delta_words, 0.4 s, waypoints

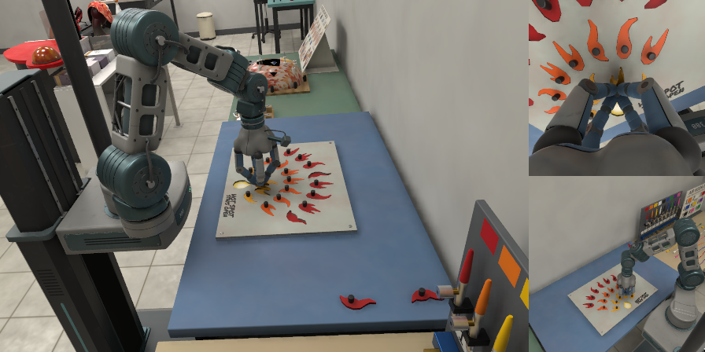R -67 589 927, 0 100 -1, -99 0 -17, 6, tips 0 -12 157, 14 0 156, 0 12 157, -11 0 157. Base. Camera 642, -5 53 85, 100 9 0

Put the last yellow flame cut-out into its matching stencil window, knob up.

R left 1 down 5 near 1 tipaway 0 close 6t500511494i485500491m500484491r515500491 B500500500
